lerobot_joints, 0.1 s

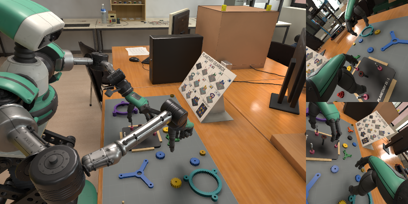R joints 90 55 -72 90 97 -62 -26, 600 -189 861, 0 0 -100, 55 83 0, 63, tips 14 7 124, 24 86 126, 6 86 125, -10 40 66, -21 39 59. L joints 86 40 -79 122 47 -71 54, 486 3 834, 3 -2 -100, -87 49 -4, 77, tips 15 -1 124, 23 -93 126, 6 -93 125, -10 -40 66, -21 -39 59. Torso joints 156. Base. Camera 401 -784 1377, 16 86 -49, 98 -17 2
{"right_j1.pos": 89.8, "right_j2.pos": 54.6, "right_j3.pos": -72.3, "right_j4.pos": 90.1, "right_j5.pos": 97.2, "right_j6.pos": -62.2, "right_j7.pos": -25.5, "right_grip.pos": 66, "right_thumb_x.pos": 14.4, "right_thumb_y.pos": 7.5, "right_thumb_z.pos": 124.0, "right_index_x.pos": 23.7, "right_index_y.pos": 85.7, "right_index_z.pos": 125.5, "right_middle_x.pos": 6.4, "right_middle_y.pos": 85.8, "right_middle_z.pos": 125.1, "right_ring_x.pos": -9.6, "right_ring_y.pos": 40.0, "right_ring_z.pos": 65.8, "right_little_x.pos": -21.4, "right_little_y.pos": 39.2, "right_little_z.pos": 59.4, "left_j1.pos": 85.8, "left_j2.pos": 40.4, "left_j3.pos": -78.9, "left_j4.pos": 122.1, "left_j5.pos": 47.3, "left_j6.pos": -71.4, "left_j7.pos": 53.5, "left_grip.pos": 80, "left_thumb_x.pos": 15.2, "left_thumb_y.pos": -1.2, "left_thumb_z.pos": 124.5, "left_index_x.pos": 23.2, "left_index_y.pos": -92.7, "left_index_z.pos": 125.5, "left_middle_x.pos": 6.3, "left_middle_y.pos": -93.0, "left_middle_z.pos": 125.4, "left_ring_x.pos": -10.2, "left_ring_y.pos": -40.0, "left_ring_z.pos": 66.4, "left_little_x.pos": -21.2, "left_little_y.pos": -39.3, "left_little_z.pos": 59.4, "t1.pos": 156.3, "forward.pos": 0.0, "left.pos": 0.0, "turn_left.pos": 0.0}

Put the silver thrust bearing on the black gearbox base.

{"right_j1.pos": 89.8, "right_j2.pos": 54.6, "right_j3.pos": -72.3, "right_j4.pos": 90.1, "right_j5.pos": 97.2, "right_j6.pos": -62.2, "right_j7.pos": -25.5, "right_grip.pos": 66, "right_thumb_x.pos": 14.6, "right_thumb_y.pos": 7.1, "right_thumb_z.pos": 124.1, "right_index_x.pos": 23.7, "right_index_y.pos": 85.9, "right_index_z.pos": 125.6, "right_middle_x.pos": 6.3, "right_middle_y.pos": 86.0, "right_middle_z.pos": 125.2, "right_ring_x.pos": -9.6, "right_ring_y.pos": 39.9, "right_ring_z.pos": 65.7, "right_little_x.pos": -20.9, "right_little_y.pos": 39.3, "right_little_z.pos": 58.7, "left_j1.pos": 85.7, "left_j2.pos": 40.4, "left_j3.pos": -79.0, "left_j4.pos": 121.9, "left_j5.pos": 47.1, "left_j6.pos": -71.2, "left_j7.pos": 53.5, "left_grip.pos": 72, "left_thumb_x.pos": 15.2, "left_thumb_y.pos": -5.0, "left_thumb_z.pos": 124.5, "left_index_x.pos": 24.2, "left_index_y.pos": -88.7, "left_index_z.pos": 125.5, "left_middle_x.pos": 6.3, "left_middle_y.pos": -88.0, "left_middle_z.pos": 125.4, "left_ring_x.pos": -10.2, "left_ring_y.pos": -39.9, "left_ring_z.pos": 66.4, "left_little_x.pos": -20.8, "left_little_y.pos": -39.3, "left_little_z.pos": 59.4, "t1.pos": 156.3, "forward.pos": 0.0, "left.pos": -0.1, "turn_left.pos": 0.0}
